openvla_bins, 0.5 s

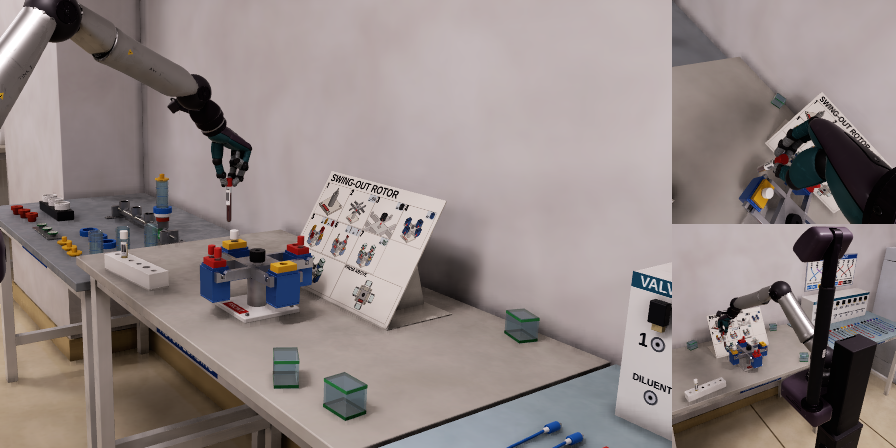R -251 -102 1803, -4 97 23, 66 -15 74, 8, tips 15 35 124, 23 57 125, 6 59 125, -10 43 56, -22 42 51. Base. Camera 589, 3 -97 -23

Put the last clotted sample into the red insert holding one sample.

215 141 95 127 159 135 0 128 128 128 128 128 128 128 128 128 128 128 128 128 128 128 128 128 128
